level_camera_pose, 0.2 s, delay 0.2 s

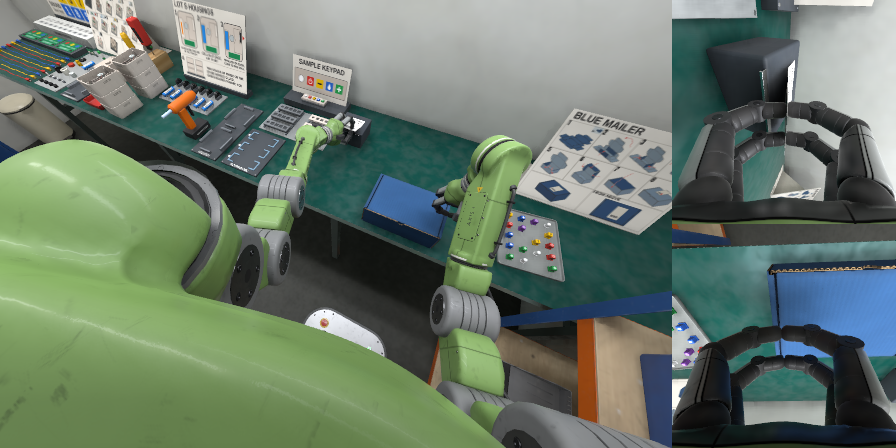R 335 572 349, 8 98 16, -90 0 44, 0, tips 18 -8 130, 18 5 130, -18 6 130, -18 -7 130. L 54 626 777, 59 37 72, 17 -93 34, 0, tips 19 8 129, 18 -4 128, -18 -4 129, -18 8 130. Base. Camera 721, 0 88 47, 100 0 0
R584643337508598516410500544000t500500500i500500500m500500500r500500500 L514656444559537572517407534000t500500500i500500500m500500500r500500500 B500500500

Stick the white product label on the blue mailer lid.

Rt500502499i500497499m500497499r500502499 L515647447557546568522412542000t500491493i500515489m500514490r500481487
